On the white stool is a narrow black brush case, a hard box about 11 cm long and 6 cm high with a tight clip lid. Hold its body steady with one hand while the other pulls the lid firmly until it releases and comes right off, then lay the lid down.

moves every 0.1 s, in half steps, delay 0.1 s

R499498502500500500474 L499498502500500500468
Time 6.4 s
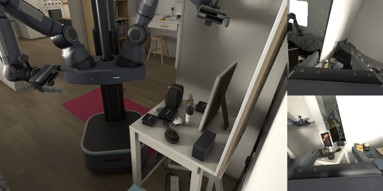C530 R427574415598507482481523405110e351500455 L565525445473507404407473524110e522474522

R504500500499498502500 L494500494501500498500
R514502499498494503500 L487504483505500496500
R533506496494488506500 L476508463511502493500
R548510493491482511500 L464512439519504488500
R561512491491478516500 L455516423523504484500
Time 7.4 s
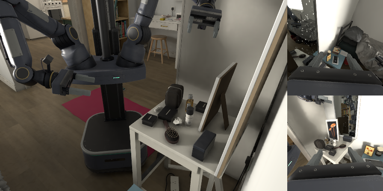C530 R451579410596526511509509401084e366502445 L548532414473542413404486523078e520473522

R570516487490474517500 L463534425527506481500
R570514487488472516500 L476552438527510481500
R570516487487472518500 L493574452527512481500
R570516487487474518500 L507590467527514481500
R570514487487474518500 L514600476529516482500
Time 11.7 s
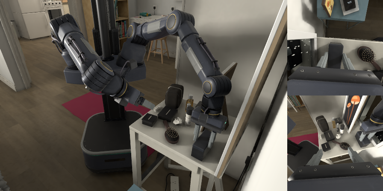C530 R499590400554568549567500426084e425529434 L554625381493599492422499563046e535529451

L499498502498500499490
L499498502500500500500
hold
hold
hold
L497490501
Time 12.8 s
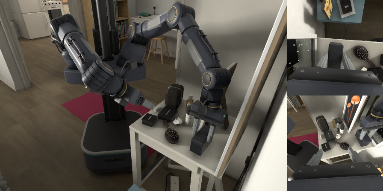C530 R499590400554568549567500426084e425529434 L551618383490599489423499564046e536522454

L441446546479506520500
L430448552477508524500
L427452554474508524500
L425456558473508526500
L425462558476508525500
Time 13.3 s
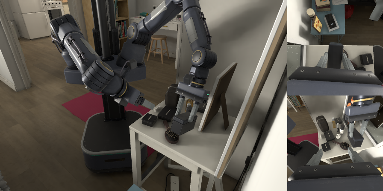C530 R499590400554568549567500426084e425529434 L534605396470590469427499569046e543504473

L424466560476508525500
L428468555477508524500
L435470552478506522500
L454478536484506516500e533514547
L468486523489504510500e526516531
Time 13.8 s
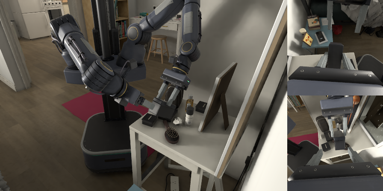C530 R499590400554568549567500426084e425530434 L516597410450574454432500573046e552500493

L484494512
L493498505499500502500
hold
hold
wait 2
R501504505
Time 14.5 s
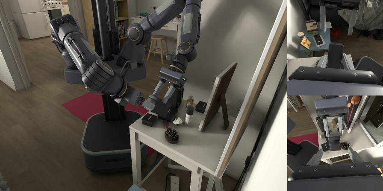C530 R499590400554568549567500426084e425530434 L513596412448571453433500574046e555502498

R506510510 L499496502
R515518518
R522526522
R528536531
R532542533
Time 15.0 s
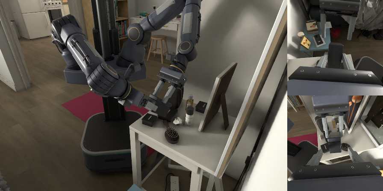C530 R502594403554568549567500426084e427530435 L513596412448571453433500574046e555502498

R532542533
R530540532
R526532527
R518524520500500500460
R513516514500500500460
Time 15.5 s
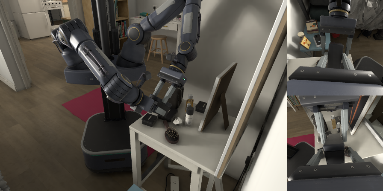C530 R511605411554568549567500426084e432534436 L513596412448571453433500574046e555502498

R507508508498500499460
hold
hold
R499498502500500500460
R499498502500500500460
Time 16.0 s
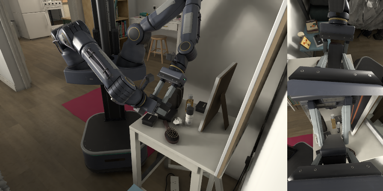C530 R513608412554568549567500426057e434535437 L513596412448571453433500574046e555502498

R498498503500500500460
R496498502500500500490
R496498502500500500490
R499498502500500500490
R499498502
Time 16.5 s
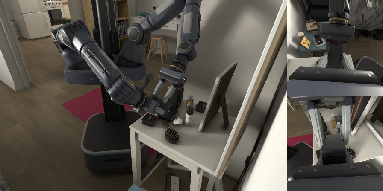C530 R513608412554568549567500426044e433535437 L513596412448571453433500574046e555502498

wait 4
L501494503
L503490506
L507482511
L513476514
L514474515
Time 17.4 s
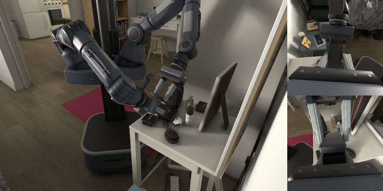C530 R513608413554568549567500426044e434535437 L515593414448571453433500574046e555500499

L513474514
L513472514
L511476513
L509482512
L505488507
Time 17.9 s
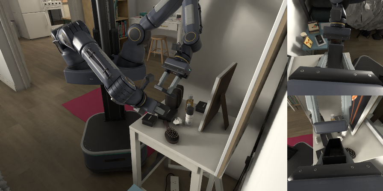C530 R513608413554568549567500426044e434535437 L519587417448571453433500574046e552495505

L501492503
L499496502
hold
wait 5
L504510493504500498500
L512522484507498492500
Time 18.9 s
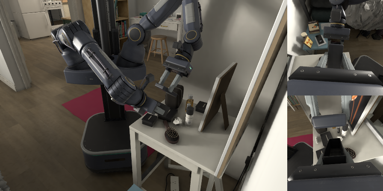C530 R513608412554568549567500426044e434535437 L519586418448571453433500574046e551494506

L524540467513496486500
L535554456518494481500
L543568446523492476500
L547570444526490476500
L549572440527490474500
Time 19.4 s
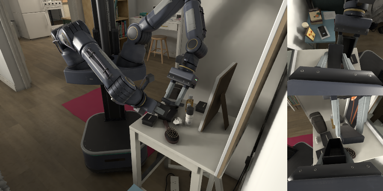C530 R513608412554568549567500426044e434535437 L527599408459583462430498571046e549499490

L550574439525492473500
L550572446525492473500e466560404
L551568456524492475500e466564415
L554564476520492477500e472560433
L551560495518494481500
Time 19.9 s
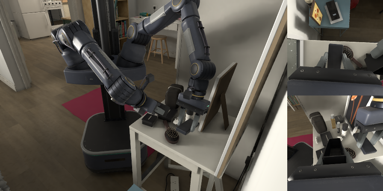C530 R513608412554568549567500426044e434535437 L541619392483597482424498565046e540512463

L541554510512496488500
L525550512507498492500
L513544510
L504534505
L499520502
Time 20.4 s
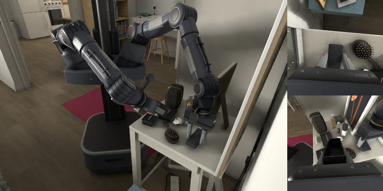C530 R513608412554568549567500426044e434535437 L550634393493599492422500563046e538524455

L496510502500500500516
hold
hold
hold
hold
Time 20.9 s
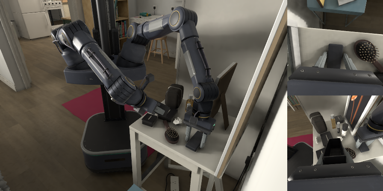C530 R514608412554568549567500426044e434535437 L550637393493599492422500563061e538526454

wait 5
L500496500
hold
hold
hold
L499490502
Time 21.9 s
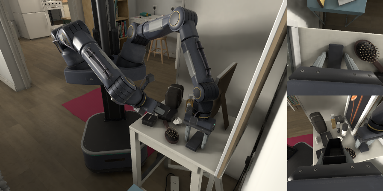C530 R513608412554568549567500426044e434535437 L551637393493599492422500563062e538526454

L497478501500500500518
L500460496
L503446488
L506432478
L504426473497500501500
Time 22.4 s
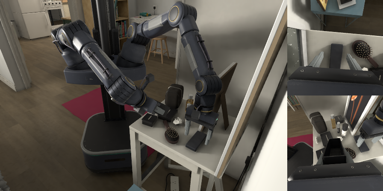C530 R513608412554568549567500426044e434535437 L551628391493599492422500563080e538522455

L494426483493502505500
L477436503488504512500
L459446531484506516500
L442450552479508520500e534438577
L435454564475508523500
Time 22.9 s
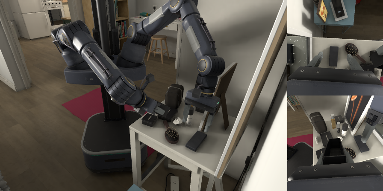C530 R514608412554568549567500426044e434535437 L545611392484597482424499565080e539511463

L432456569474508524500
L431456571476510525500
L432458569476510525500
L433462563477508524500
L436472553479508520500
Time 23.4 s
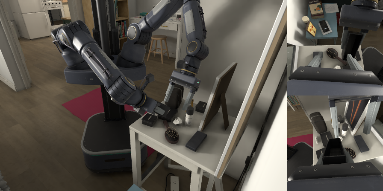C530 R513608412554568549567500426044e434535437 L528599410461584463430499572080e547497488

L446492533484506516500
L456510512489504510500
L468522495
L476526490499502502460
L484518491499500502460
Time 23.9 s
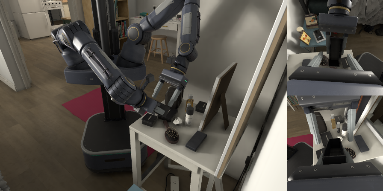C530 R513608412554568549567500426044e434535437 L516600415452576456433500574080e553500496

L491510495500500500460
hold
L497500501500500500460
L499498502500500500460
L499498502500500500460
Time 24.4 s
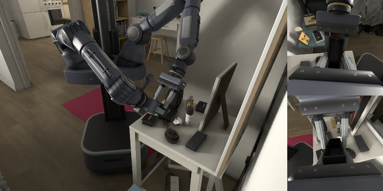C530 R513608413554568549567500426044e434535437 L514603413451575456433500574044e554502493

L499498502500500500490
L499498502500500500490
L499498502500500500490
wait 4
R496498502500500500535
hold
hold
L499498502
hold
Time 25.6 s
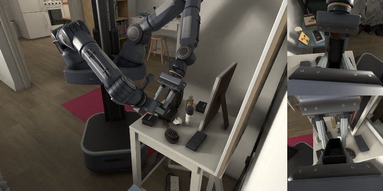C530 R513608413554568549567500426048e434535437 L514603413451575456433500575044e554502493

hold
R499498502
hold
R496494500 L501498503
R490488494 L501498505
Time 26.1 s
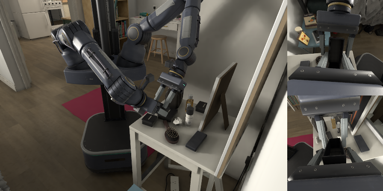C530 R513608413554568549567500426079e434535437 L514603413451576456433500574044e554502493

R480476486 L507498508
R470462476 L512498512
R460452470 L522500506502498497500
R453450473 L532504493507498492500
R451454485500500500531 L542510471514496487500e481498461
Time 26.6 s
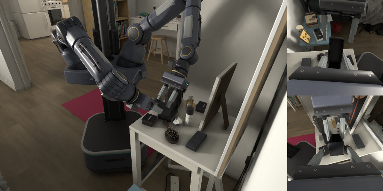C530 R506599407554568549567500426079e430532436 L519603415453577457433500574044e554502494

R450468503 L554516448519494483500e470502436
R449482524 L561522436522492478500e461508417
R448490541 L562522430523492476500
R450494550 L566522427524492475500
R454498547 L570522432524492475500
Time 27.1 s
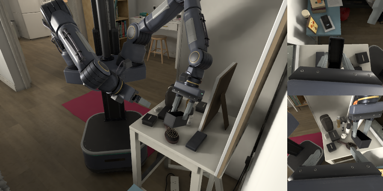C530 R493593411554568549567500426108e419517436 L535609399469591471428498570044e546503477

R465500535 L573524443524492475500
R477498524e490482508 L578528453524492475500
R486498515e499490506 L577532459523492476500
L568538470518494481500
L551542481514496485500
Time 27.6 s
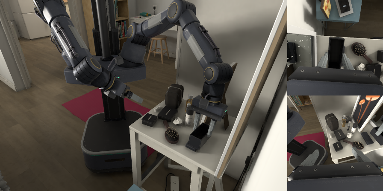C530 R486594418554568549567500426110e413508439 L555617385492599492423499564044e537519456

L531548490508496491500
L514544496503498495500
L504536500
L499526502
L498512503
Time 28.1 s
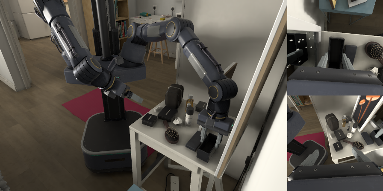C530 R486594418554568549567500426110e413508439 L561629382498600498422500562044e535535449

L499504502500500500520
hold
hold
hold
hold
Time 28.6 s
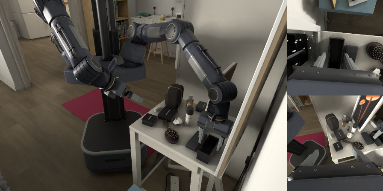C530 R486594418554568549567500426110e413508439 L561630382498600498422500562064e535536449

hold
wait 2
L496488502
L496476502
L491460504496500502500
L482448511494502506500
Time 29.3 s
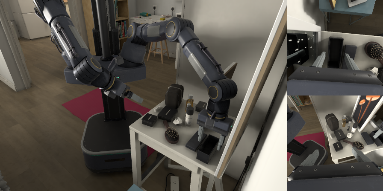C530 R486594418554568549567500426110e413508439 L561627382498600497422500562064e535534449

L464440518488504512500
L446436524482506515500
L432436532477506519500e525416563
L426438536477506524540
L427438541475506527540
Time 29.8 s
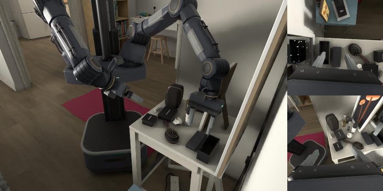C530 R486594418554568549567500426110e413508439 L548611388484597483425499566064e538514460

L432440541473508526540
L440442544474508524540
L448442546478508522532
L462446541482506519500
L478456534487504514500
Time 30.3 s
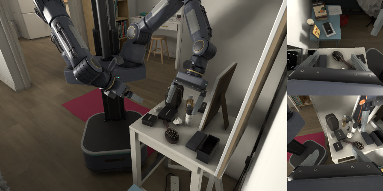C530 R486593418554568549567500426110e413508439 L532596400462585464430499571110e545499482

L491468523493502508500
L500478512
L501490505
hold
hold
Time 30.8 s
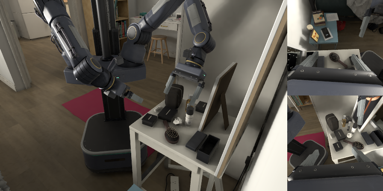C530 R486594418554568549567500426110e413509439 L531590404458581460431499572110e546495490

L499498502
hold
hold
hold
hold
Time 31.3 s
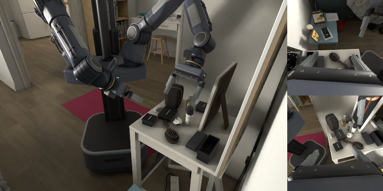C530 R486594418554568549567500426110e413508439 L531590404458581460431499572110e546495490

hold
hold
hold
hold
hold
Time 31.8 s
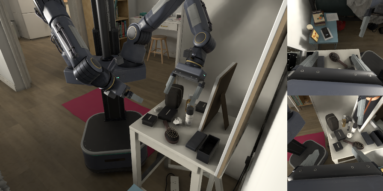C530 R486594418554568549567500426110e413508439 L531590404458581460431499572110e546495490

done
